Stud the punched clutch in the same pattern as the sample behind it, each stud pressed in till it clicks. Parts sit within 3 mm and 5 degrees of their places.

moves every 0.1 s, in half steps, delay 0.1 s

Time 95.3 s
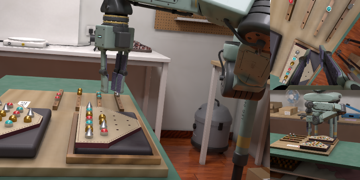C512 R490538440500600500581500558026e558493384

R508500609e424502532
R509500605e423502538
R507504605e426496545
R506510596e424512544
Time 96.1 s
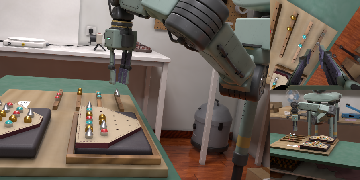C512 R492541480500600500581500558026e529494399

R500516510
R499510504500500500500
R500504502
hold
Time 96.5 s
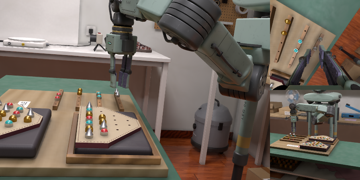C512 R493545484500600500581500558026e527495401

hold
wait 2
R500514498
R500528498
R500530498
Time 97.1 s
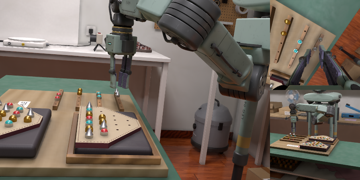C512 R493546484500600500581500558026e527495401

R500524500
R500516500
R500510500500500500474
R500504500
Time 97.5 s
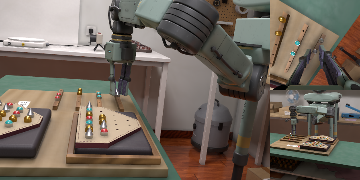C512 R493551483500600500581500558026e526497400

R500502500
hold
hold
hold
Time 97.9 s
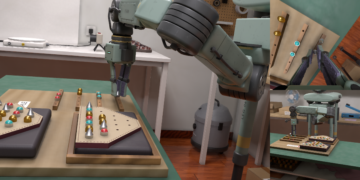C512 R493552483500600500581500558013e526497400

hold
R500486500
R500472498
R500454490
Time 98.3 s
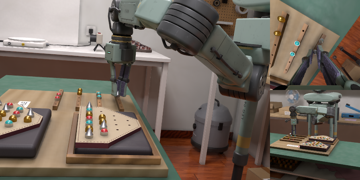C512 R493552483500600500581500558013e527497400

R498446475
R495446446500500500500
R493458420
R490476399
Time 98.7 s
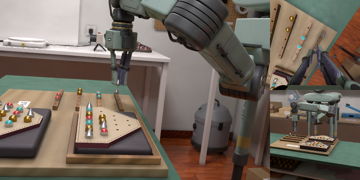C512 R492540478500600500581500558013e531494397

R490492391
R488500387
R489500383
R491500385e573506465
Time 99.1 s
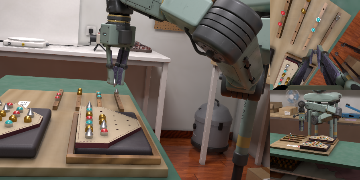C512 R490537456500600501581500558013e544500386

R490502387e573496474
R492500391
R491500397e551502484
R492502414e546484493
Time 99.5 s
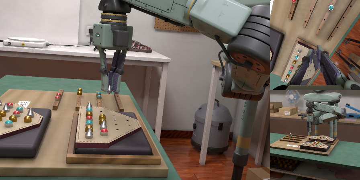C512 R489537435500600501581500558013e558502380

R494502428e535486496
R495502446
R494502461
R497504479
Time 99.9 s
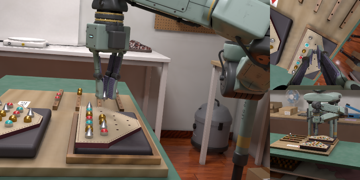C512 R487538417500600500581500558013e565501378

R500502490
hold
hold
hold
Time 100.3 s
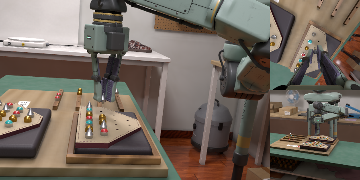C512 R487538413500600500581500558013e566502378

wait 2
R498516498
R498530498
R500534498
R500528500
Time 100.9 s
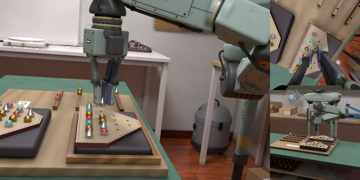C512 R486541413500600500581500558013e566503378

R500524500
R500522500
R500518500
R500520500
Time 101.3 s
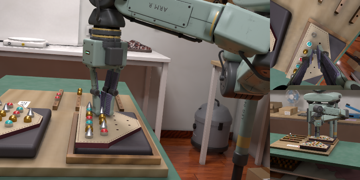C512 R486546413500600500581500558013e566505377

R500526500
R500530500
hold
hold
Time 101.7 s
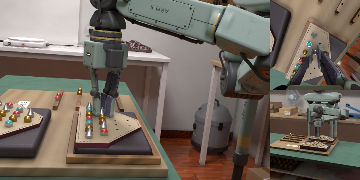C512 R486547413499600500581501558013e567506376

R500512500
R500502500500500500510
R500500500500500500505
hold
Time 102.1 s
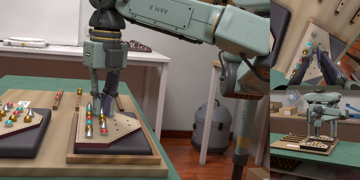C512 R486547413500600500581500558013e567506377

hold
hold
hold
hold
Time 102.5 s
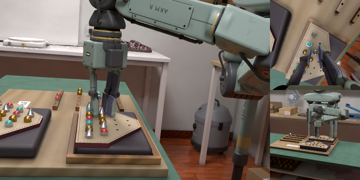C512 R487547413500600500581500558020e567506377

hold
hold
R500488500
R498474502
R490462513
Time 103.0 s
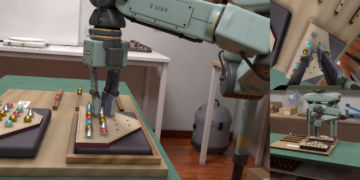C512 R486545413500600500581500558018e567505377

R477462527500500500508
R459474552
R444488570
R434498582
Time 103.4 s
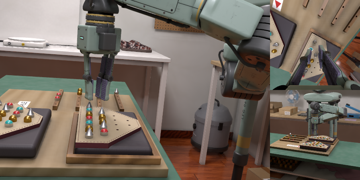C512 R482539419500600500581500558022e560501380

R431500586
R431500588
R431500588
R434504582
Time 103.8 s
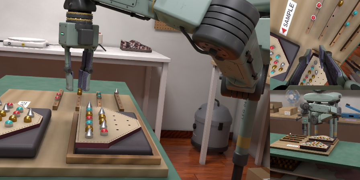C512 R466538439501600500581500558026e542497389

R439508577
R449516565
R459522550
R472524536
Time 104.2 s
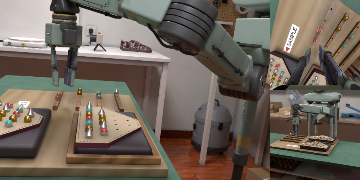C512 R454541454500600500581500558026e526497400

R483522519
R492516509
R497510504
R500506502
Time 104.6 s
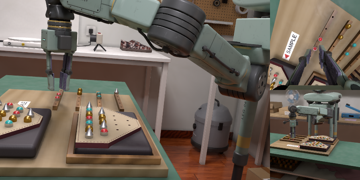C512 R451545458500600500581500558026e522499404

hold
hold
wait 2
R500514500
R498526498
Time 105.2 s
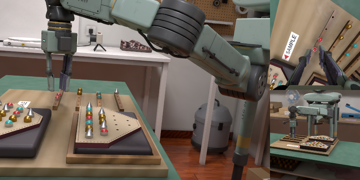C512 R451545458500600500581500558026e522499403

R498530498
R500524500
R500516500
R500508500500500500474
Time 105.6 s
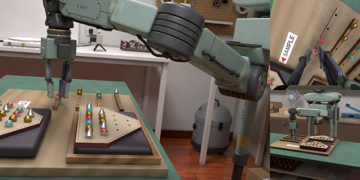C512 R451550458500600500581500558026e521501402

R500504500
hold
R500502500
hold
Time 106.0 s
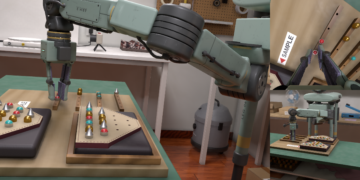C512 R451552458500600500581500558016e521502402

hold
hold
hold
R500488500
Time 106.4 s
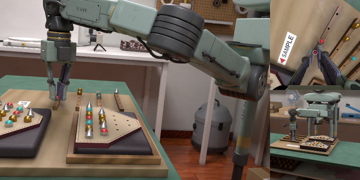C512 R451552458500600500581500558013e521502402

R502474498
R505458495
R512450488
R530448468
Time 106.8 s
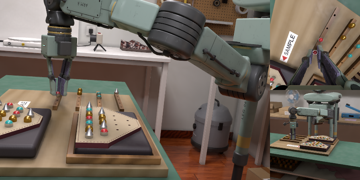C512 R451548457500600500581500558013e522500403

R547454451
R559470435
R567488428
R569498426
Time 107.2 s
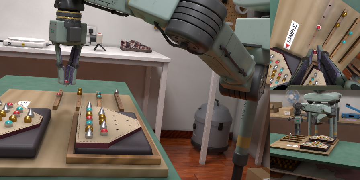C512 R460538448499600500581501558013e532496396

R569500428
R567500428
R564500433
R554502444
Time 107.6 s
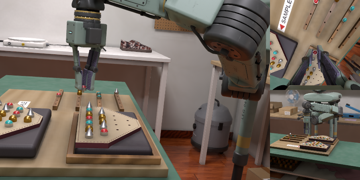C512 R474537433499600500581501558013e548497385

R542502454
R530504464
R522502475
R514502486
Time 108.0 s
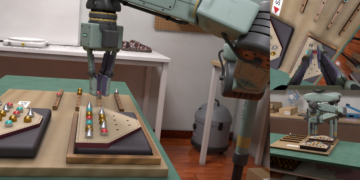C512 R483538423499600500581500558013e560500380

R507502493
R503502496
R500502498
hold
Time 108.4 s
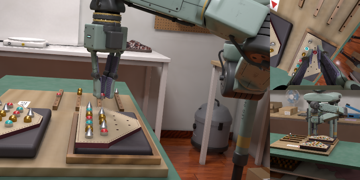C512 R485538421500600500581500558013e562500379

hold
hold
R500514500
R498528500
R498534500
